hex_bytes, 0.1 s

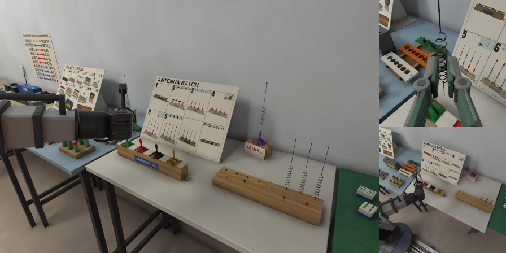R -226 279 760, -15 20 97, 99 0 15, 9. Base. Camera 476, -1 41 91, 100 2 0

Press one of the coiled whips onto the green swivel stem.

7AF7E981F80D8047FEFFF800800800
